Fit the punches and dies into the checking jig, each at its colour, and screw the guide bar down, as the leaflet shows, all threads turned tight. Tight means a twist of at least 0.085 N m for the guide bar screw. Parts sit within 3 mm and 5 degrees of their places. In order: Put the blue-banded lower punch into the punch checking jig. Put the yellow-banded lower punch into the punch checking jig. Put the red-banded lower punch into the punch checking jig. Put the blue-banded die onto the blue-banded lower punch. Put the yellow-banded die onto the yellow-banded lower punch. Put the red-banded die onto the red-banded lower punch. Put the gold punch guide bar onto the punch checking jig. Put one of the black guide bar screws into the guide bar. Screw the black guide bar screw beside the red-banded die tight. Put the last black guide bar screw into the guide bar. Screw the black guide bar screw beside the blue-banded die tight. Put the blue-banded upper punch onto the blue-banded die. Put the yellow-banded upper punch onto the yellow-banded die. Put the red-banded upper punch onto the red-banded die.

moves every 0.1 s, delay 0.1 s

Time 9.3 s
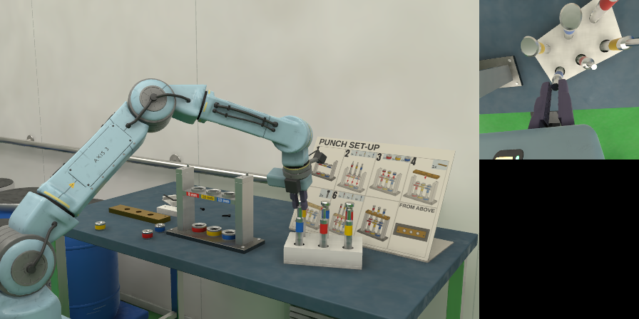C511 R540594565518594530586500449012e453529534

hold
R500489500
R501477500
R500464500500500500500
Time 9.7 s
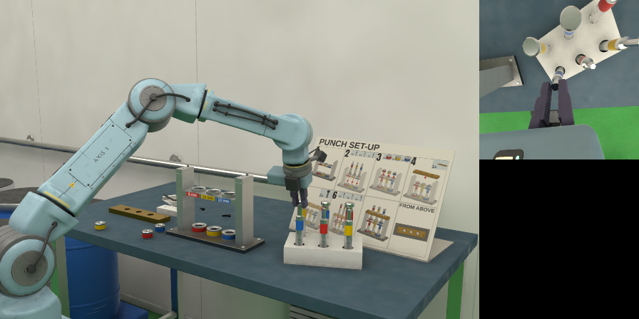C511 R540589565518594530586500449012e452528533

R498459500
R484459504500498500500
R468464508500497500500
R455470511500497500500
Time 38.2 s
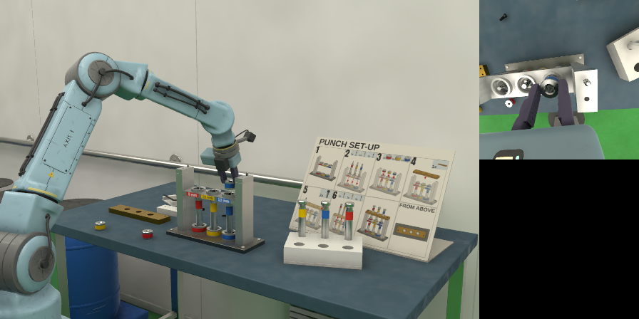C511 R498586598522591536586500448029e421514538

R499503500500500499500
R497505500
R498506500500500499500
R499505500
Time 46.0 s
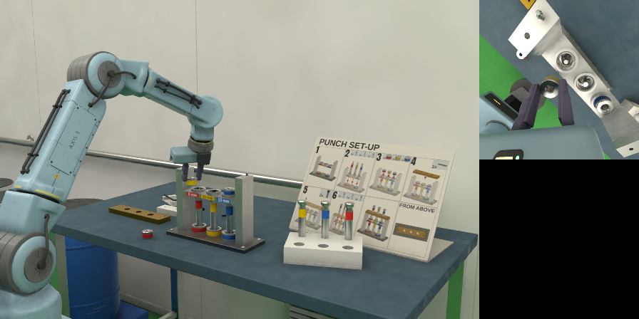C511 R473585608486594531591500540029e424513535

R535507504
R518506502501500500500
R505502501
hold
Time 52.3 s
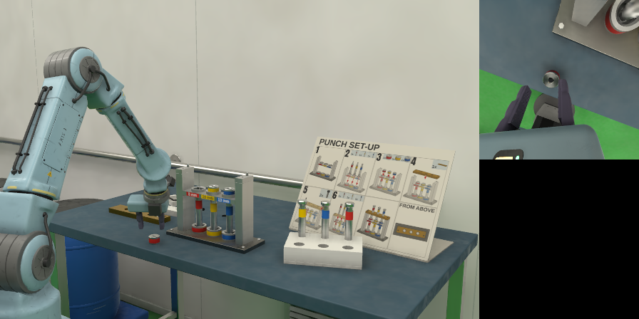C511 R446619599501594534600500496046e412511537

R499511500
R499507500
R499503500
hold
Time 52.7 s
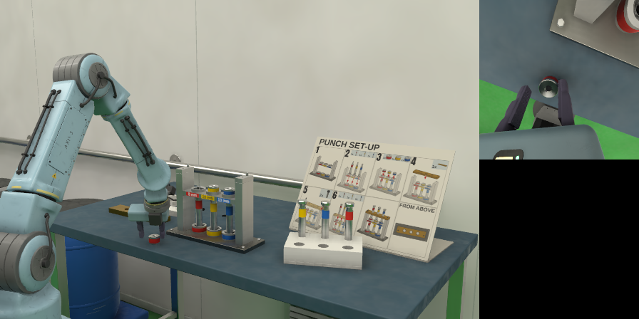C511 R446624600501594534600500496046e415514540

hold
R500500500500500500460
R500500500500500500460
R500500500500500500460
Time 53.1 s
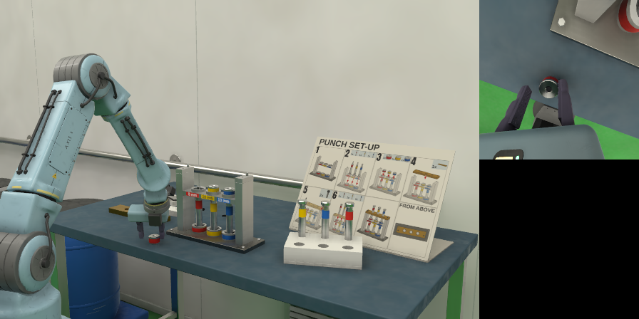C511 R446625600501594534600500496038e415514540

R500500500500500500469
hold
hold
hold
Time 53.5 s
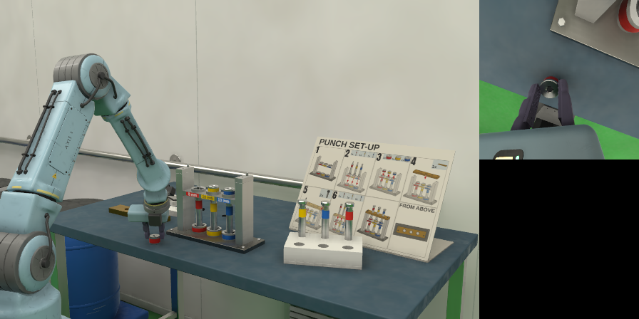C511 R446625600501594534600500496029e415514540

hold
R500491500
R500481499
R500470492500498500500
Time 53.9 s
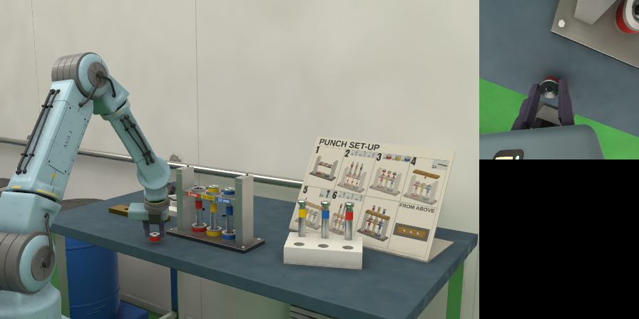C511 R445621600501594534600500496029e413512538

R502463486500496500500
R508457486500495500500
R515456492500495500500
R524457503500495500500
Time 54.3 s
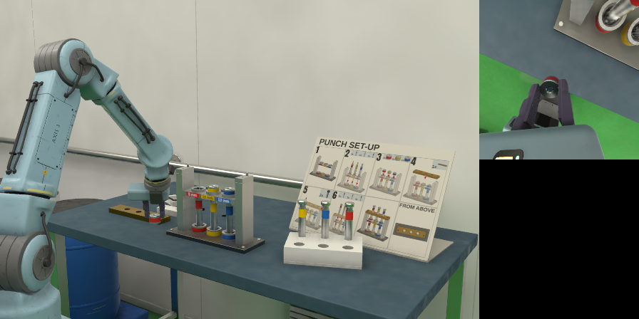C511 R449603595499594534600500503029e409505527

R531461513500495500500
R537466522500495500500
R538471526500495500500
R536478530500495500500
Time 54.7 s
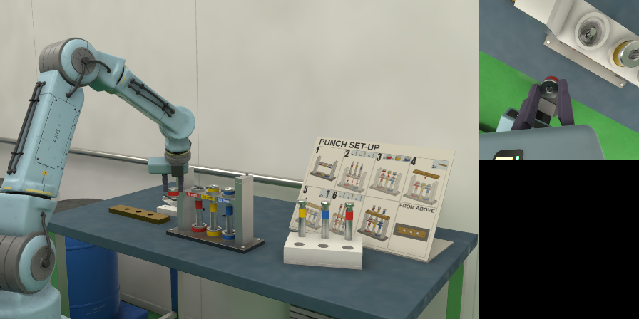C511 R461590601497594534600500509029e412506528

R532486532500495500500
R525498531500496500500
R516507526501497500500
R508506515
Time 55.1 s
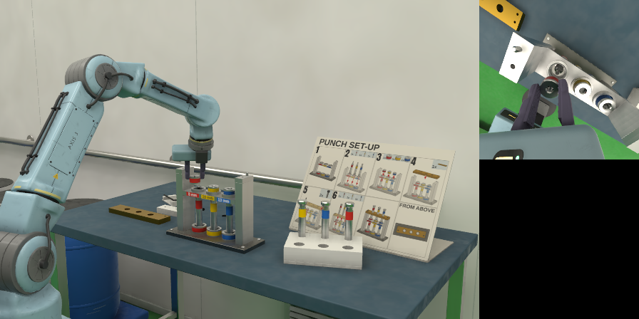C511 R474586616494594533599500517029e423517541

R503502505
hold
hold
R500502500500500499500
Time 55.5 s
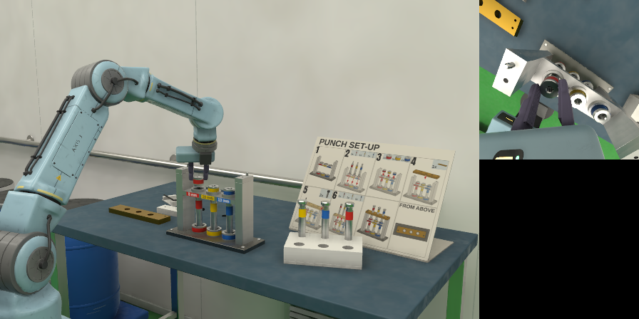C511 R475587617494594534599500517029e424518542

R500504500
R500505500
R500504500
R500504500
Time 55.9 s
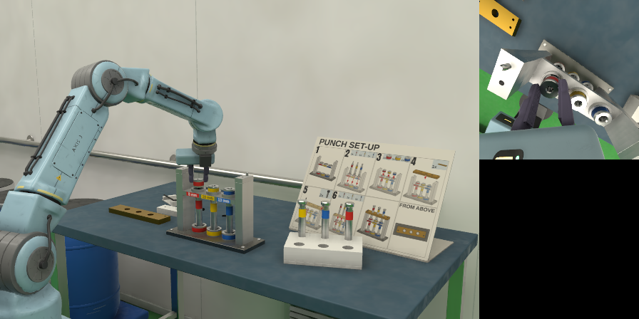C511 R475588617495594534599499517029e424518543

R500505499
R500506499
R500505500
R500503500
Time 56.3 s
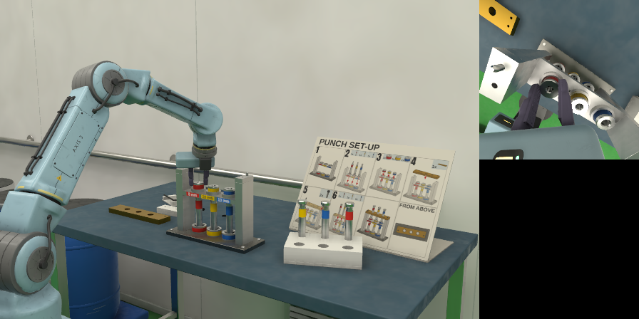C511 R475591617495594534599499517029e424518543

R500501500
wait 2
R500501500501500499510
R500501500501500499506
R500501500500500500500
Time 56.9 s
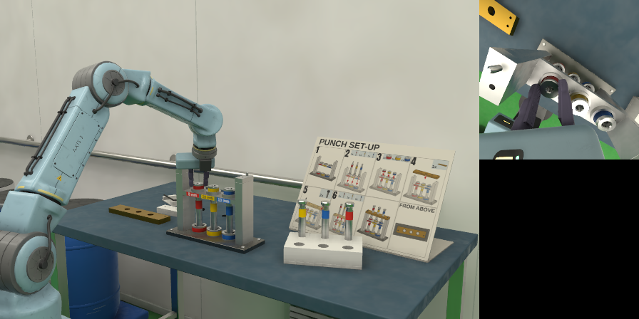C511 R475591617495594534599499517031e424518543

hold
hold
hold
R501487500
R502473501500499500500
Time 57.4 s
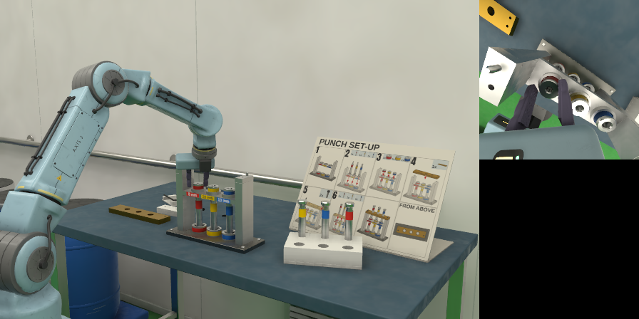C511 R475591617495594534599499517035e424518543

R504465501500495500500
R504467503500491500500
R495472513500489500500
R482479525500488500500
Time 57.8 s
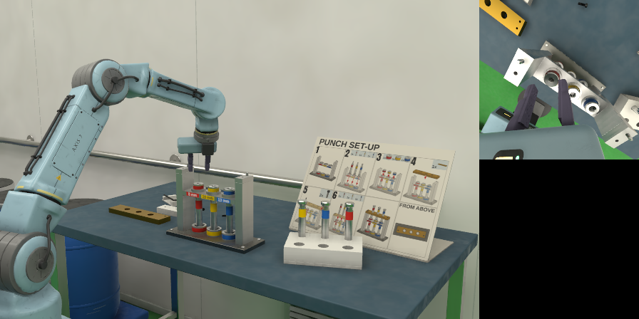C511 R476578617493594534597499524035e425517541

R471492535500487500500
R466502538500488500500
R464513539500488501500
R464521537500488501500
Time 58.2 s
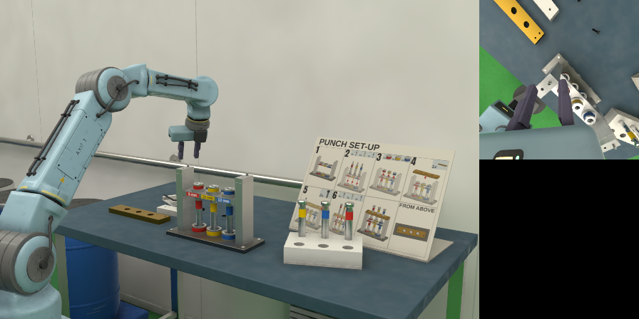C511 R463574633486594531590499543035e424525551

R467528533500488500500
R466531531500488500500
R467533530500488500500
R468534529500488500533
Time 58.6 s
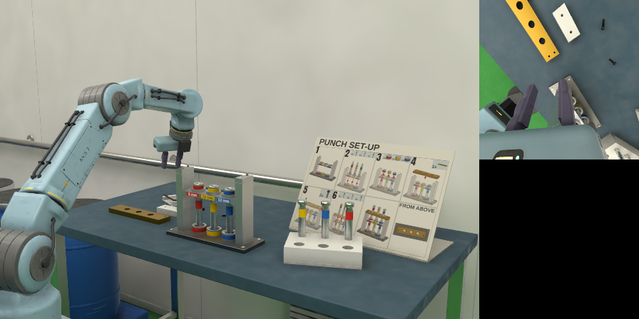C511 R448586647480594528581500559035e421534561

R468536528500488500500
R469536527500488500500
R469535527501488501500
R469535527501489501500
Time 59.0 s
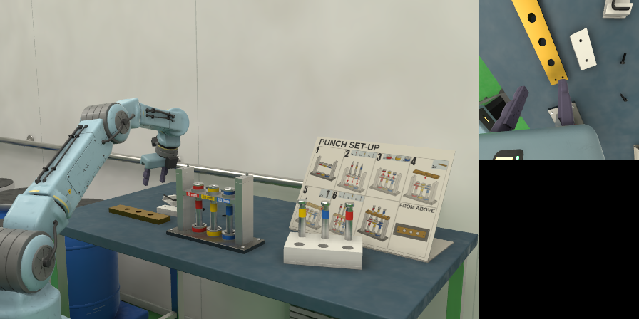C511 R434602659476594523569500572065e418548572

R471534526500491500500
R475530523500493500500
R485518514500496500500
R495506505
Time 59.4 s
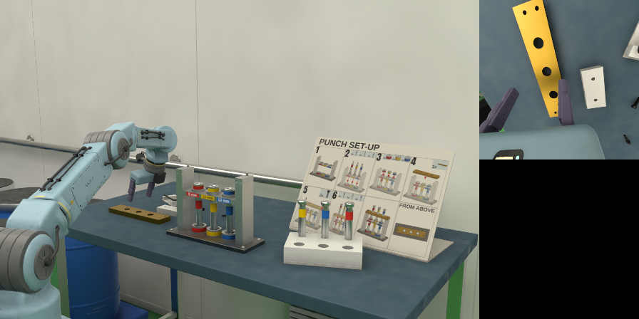C511 R423614668473594520560500580068e416563579

R500499500
hold
R500502500
R500511500
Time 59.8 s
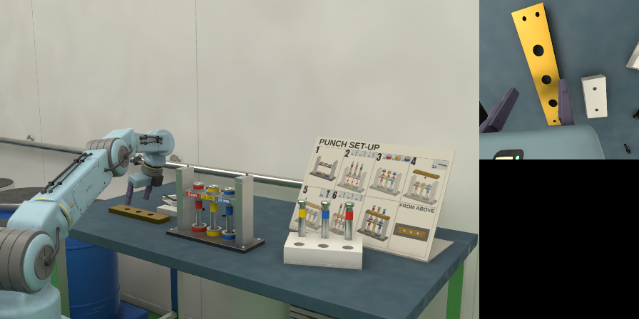C511 R422616669473594520559500581068e415566580

R499522501
R499524501
R499520500
R500513499
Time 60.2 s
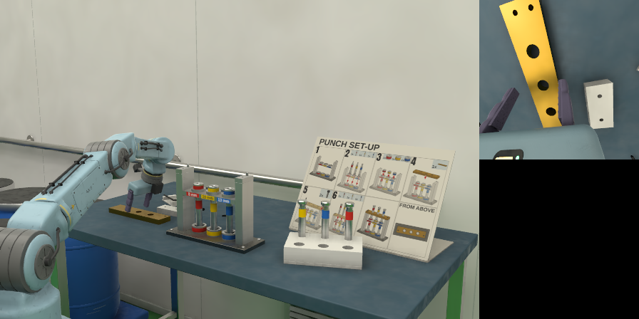C511 R421623670473594520559500581068e415567581

R499508498
hold
R499500500
hold
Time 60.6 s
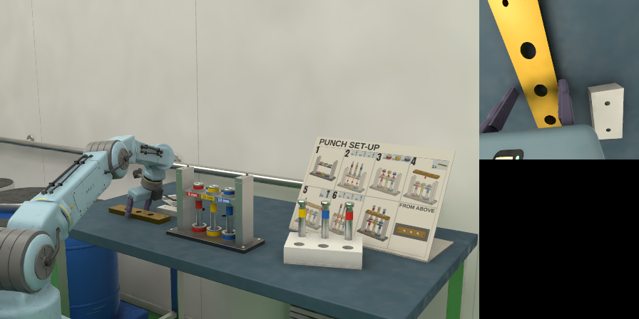C511 R421627669473594520559500581068e415567581

R500501500500500500460
R500500500500500500460
R500500500500500500460
R500500500500500500460
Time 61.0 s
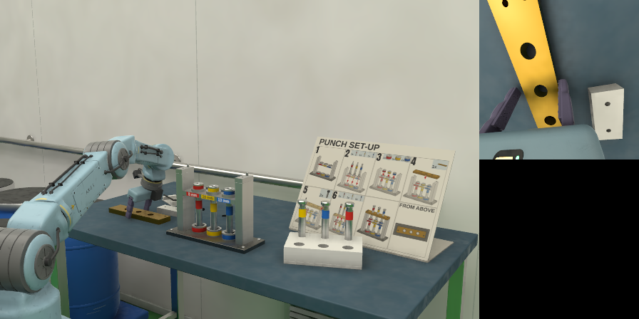C511 R421627669473594520559500581060e415567581

R500500500500500500490
R500500500500500500490
R500500500500500500490
hold
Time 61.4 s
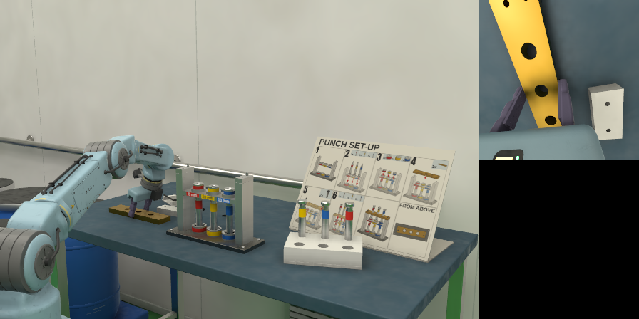C511 R421627669473594520559500581052e415567581

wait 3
R501491500
R501480499
R501466495
R503457491
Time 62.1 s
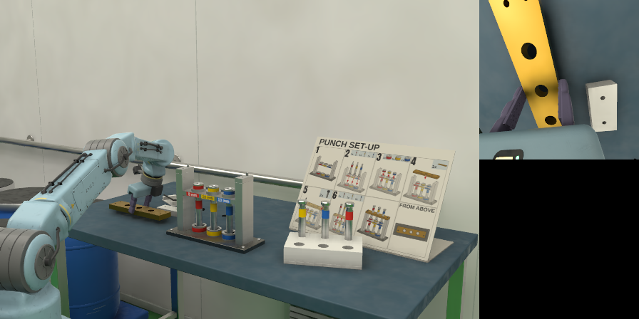C511 R421622669473594520559500581052e415566580

R505452487
R507450484
R508449482500499500500
R511449480
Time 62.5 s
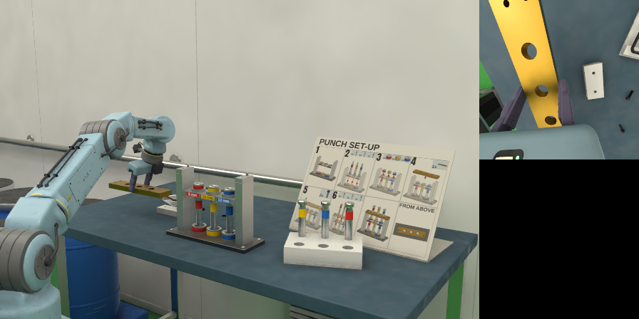C511 R424602663473594520559500581052e415553575

R513449478
R515452476
R519456474
R524460472
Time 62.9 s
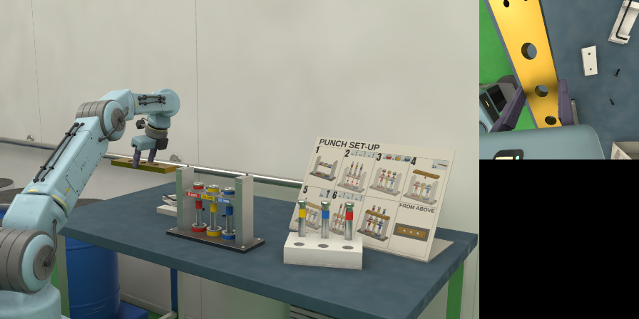C511 R431579652473594520558499581052e417538565

R529469471
R534476470
R540484468500500500500
R542491467
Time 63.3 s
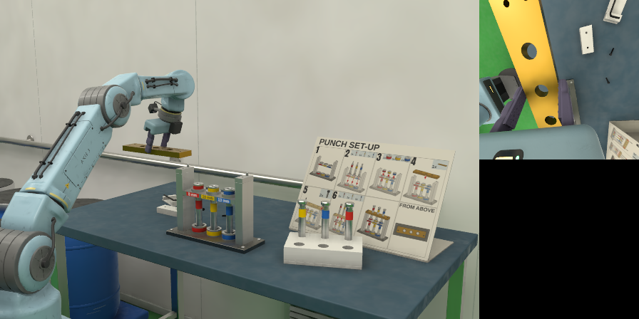C511 R443569641473594520558499581052e422531558

R545498467
R545501469
R545505470
R544506470
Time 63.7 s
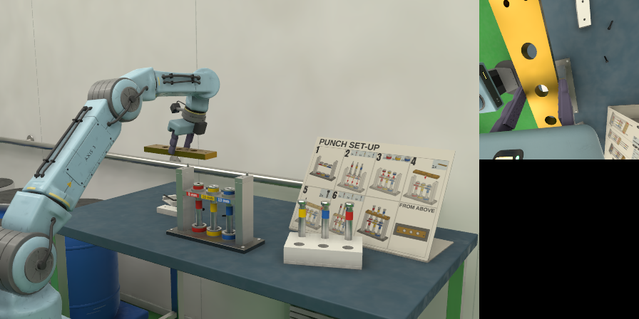C511 R465569626473594520558499581052e432527549

R541508472500500500500
R537508475
R532507479
R526506484
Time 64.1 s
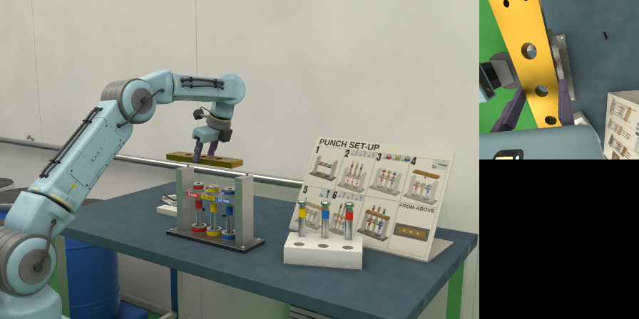C511 R480573616473594521558499582052e439527545

R514503491
hold
hold
hold
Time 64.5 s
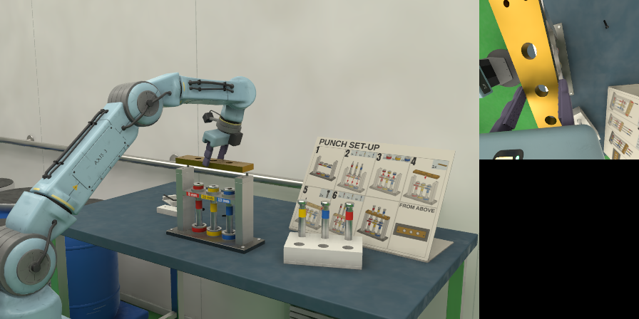C511 R485574613473594520558499581052e442529544

R500501499
R500502499499500501500
R500503499
R500503499
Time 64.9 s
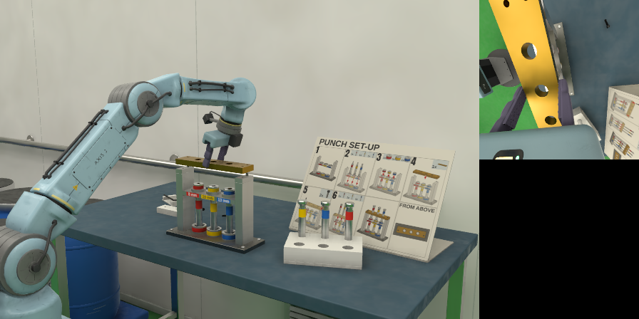C511 R486575613473594520558500581052e443529544

R500502499
R500503499
R500505500
R500505500
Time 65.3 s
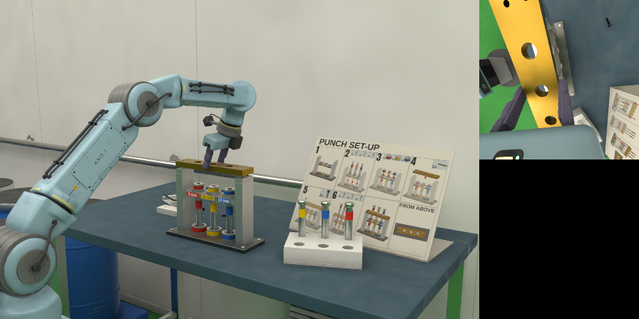C511 R486578613473594520558500581052e443529544

R500502500
hold
hold
R500500500500500499510
R500500500500500499508
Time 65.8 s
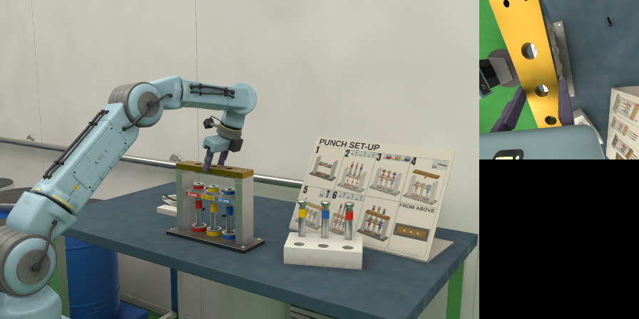C511 R486578613473594520558500581052e443529544

R500501500500500500500
hold
hold
hold
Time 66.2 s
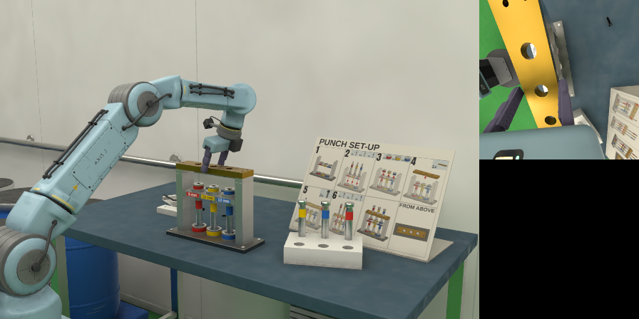C511 R486578613473594520558500581060e443529544

R501486501
R502473503500497499500
R503471504503484491500
R503478506505469483500
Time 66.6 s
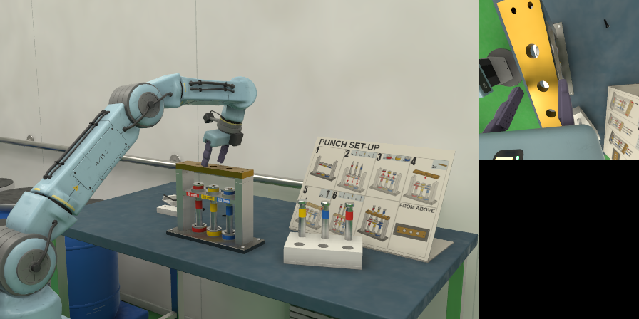C511 R486572613473594519557499582060e443530545

R502483508506462480500
R502490511506461479500
R502497513504461479500
R502502513500461479500
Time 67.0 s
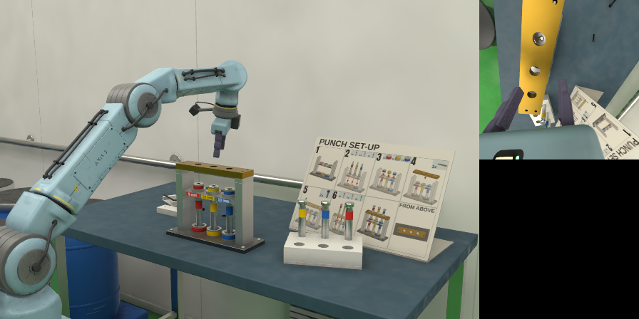C511 R487565617491598518506482598060e441529545

R503507514498461479500
R501509516497461480500
R502511516495460480500
R502513516492461480500
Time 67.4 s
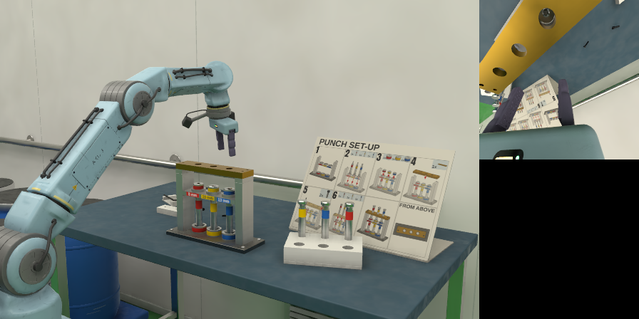C511 R488567623511598517446492584060e437528547

R502514516490462480500
R501516517489462480500
R501518517487462480500
R501518516485463480500
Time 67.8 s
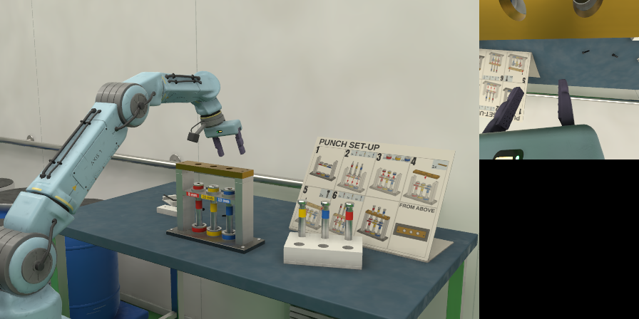C511 R489574631533593515409527532060e433530552

R501519517483464481500
R501519516481465481500
R501521516479466481500
R501521515478467481500
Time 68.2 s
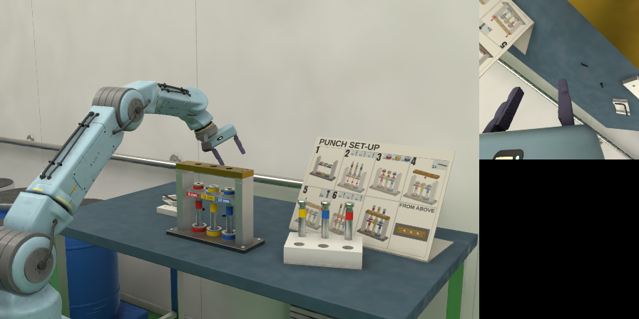C511 R489581637549586514417551480060e430532556

R501522514476469481500
R500522514474470481500
R499524514472471482500
R500524512471472483500
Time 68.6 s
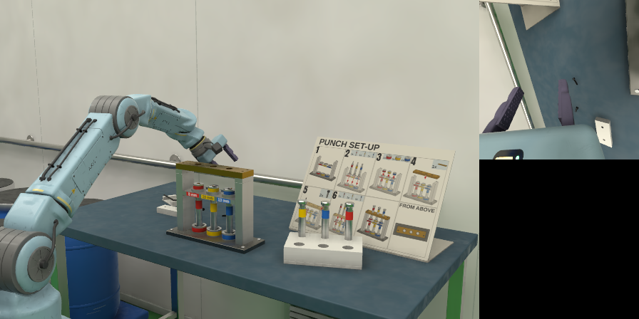C511 R489591644568572512461550423060e424540565

R500524511470474483500
R499524511470476483500e492520516
R499525511474480485500
R499524509481486489467
